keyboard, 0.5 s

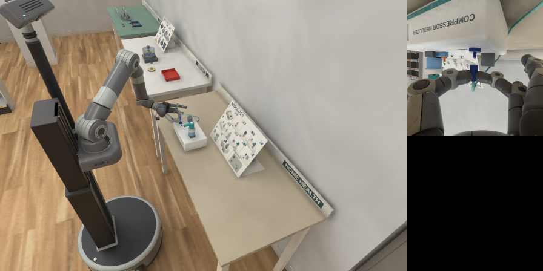R -134 1041 1335, 90 41 -12, 12 1 99, 6, tips 0 -18 158, 30 93 176, 0 11 161, -30 94 177. Base. Camera 1169, 2 67 74, 100 -3 0

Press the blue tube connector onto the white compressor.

> a2 f6 k1 l6 x6 thumb 0 4 -3 index 0 1 0 middle 0 -5 -4 ring 0 0 -1
